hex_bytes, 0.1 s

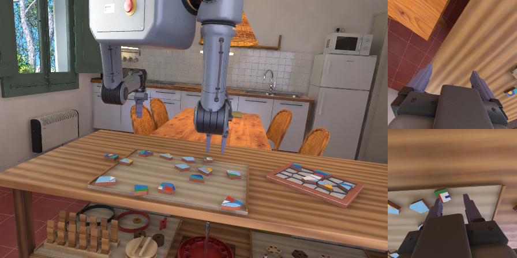R 118 355 1127, 0 100 0, 100 0 -8, 52. L -284 290 1484, 0 100 0, 26 0 -96, 94. Base. Camera 423, 2 23 97, 100 -7 0

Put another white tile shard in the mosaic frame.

80E79F81780A8027AD713800800800800800800000800800800
